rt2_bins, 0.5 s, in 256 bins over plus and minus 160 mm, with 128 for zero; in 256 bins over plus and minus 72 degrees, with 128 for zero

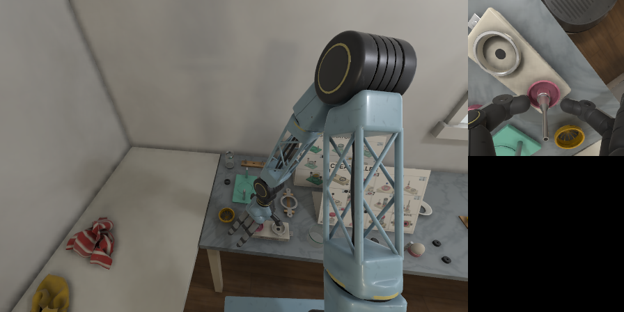R 507 120 878, 1 8 -100, -62 78 5, 44, tips 0 -35 159, 30 123 159, 0 32 160, -30 122 159. Base. Camera 23 206 1737, 73 2 -68, 3 -100 0

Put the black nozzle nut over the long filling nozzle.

0 128 128 152 128 128 128 180 128 128 128 128 130 126 128 128 128 128 129 127 128 128 128
